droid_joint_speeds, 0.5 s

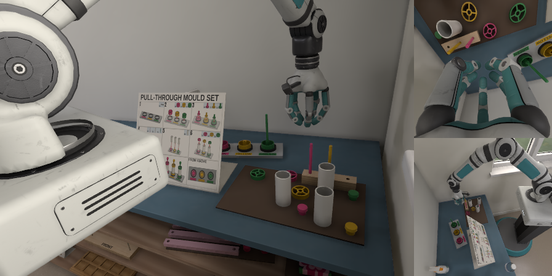R joints 6 49 83 -1 48 -37, 679 -64 183, 0 -2 -100, 84 54 -1, 25, tips 0 -20 147, 19 -6 146, 12 17 147, -12 17 146, -19 -6 147. Torso joints 684. Base. Camera -2 -375 495, 61 67 -42, 68 -72 -13

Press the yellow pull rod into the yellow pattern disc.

[0.25, -0.03, 0.11, 0.04, -0.09, -0.33, 0.84, 0.000, 0.000, 0.000, 0.000, 0.000, 0.000, 0.000, 0.000, 0.000, 0.000, 0.000, 0.000, 0.000, 0.000, 0.000, 0.000, 0.000, 0.000, 0.000]
